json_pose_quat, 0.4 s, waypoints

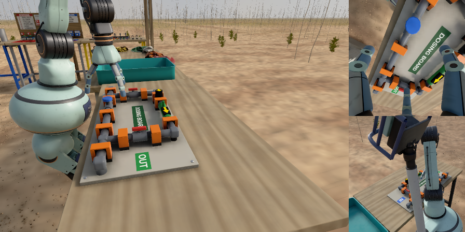R 199 -278 969, 1 -1 -100, 100 1 1, 142, tips 0 -82 146, 72 41 147, -71 41 147. Base. Camera 265 -1022 1197, 20 88 -43, 98 -22 -1
{"arm": {"position": [0.199, -0.278, 0.969], "rotation": [0.009, 0.704, 0.710, 0.001], "gripper": 0.142, "thumb": [0.000, -0.082, 0.146], "index": [0.072, 0.041, 0.147], "middle": [-0.071, 0.041, 0.147]}, "base": [0.000, 0.000, 0.000]}

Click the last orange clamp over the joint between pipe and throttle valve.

{"arm": {"position": [0.199, -0.278, 1.011], "rotation": [-0.001, 0.703, 0.712, 0.002], "thumb": [0.000, -0.083, 0.146], "middle": [-0.070, 0.041, 0.146]}}
